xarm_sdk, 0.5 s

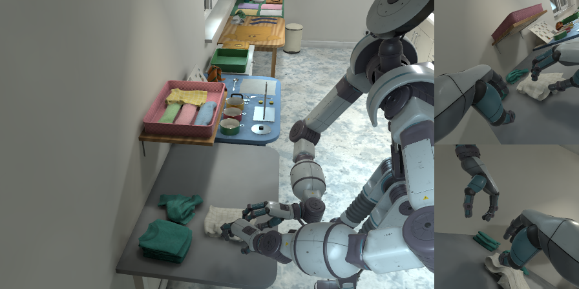R 493 247 828, 81 15 -56, 55 14 82, 40, tips 21 27 153, 30 88 154, 6 88 154. L 533 381 864, 27 -28 -92, -76 53 -38, 50, tips 21 -23 153, 30 -93 155, 6 -93 154. Base. Camera 456 1285 1892, 13 -82 -56, -99 -15 -1
right.set_servo_cartesian([492.9, 246.9, 828.2, 124.4, 1.9, 101.8])
right.set_gripper_position(288)
right.move_thumb(21.3, 27.4, 153.2)
right.move_index(30.1, 88.1, 154.4)
right.move_middle(5.7, 88.3, 154.2)
left.set_servo_cartesian([532.9, 381.0, 863.6, -157.3, -3.6, -126.6])
left.set_gripper_position(354)
left.move_thumb(21.3, -23.1, 153.2)
left.move_index(29.8, -92.8, 154.8)
left.move_middle(5.5, -93.3, 154.4)
base.move(0.0, 0.0, 0.0)

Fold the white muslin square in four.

right.set_servo_cartesian([498.3, 242.0, 837.5, 133.2, 1.2, 110.7])
right.set_gripper_position(286)
right.move_thumb(21.4, 27.6, 153.4)
right.move_index(30.0, 87.8, 154.5)
right.move_middle(5.7, 88.4, 154.1)
left.set_servo_cartesian([552.5, 378.6, 863.2, -160.3, -3.6, -132.8])
left.set_gripper_position(362)
left.move_thumb(21.3, -21.9, 153.4)
left.move_index(29.8, -93.5, 154.9)
left.move_middle(5.5, -93.7, 154.5)
base.move(-0.1, 0.0, 0.0)
